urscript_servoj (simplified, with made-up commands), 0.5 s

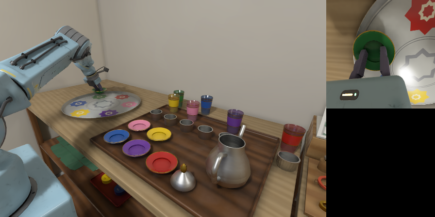R joints -30 68 39 55 -81 64 -132, 624 499 52, 42 8 -90, 19 -98 0, 31. Torso joints 484. Base. Camera 104 -438 346, 70 60 -39, 65 -76 0
servoj([-0.5250, 1.1861, 0.6755, 0.9633, -1.4156, 1.1094, -2.3023])
rq_move(144)
set_torso([0.484])
set_base([0.000, 0.000, 0.0000])

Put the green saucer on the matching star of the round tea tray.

servoj([-0.5198, 1.2057, 0.6642, 1.0078, -1.4300, 1.0431, -2.2239])
rq_move(137)
set_base([0.000, 0.000, -0.0001])
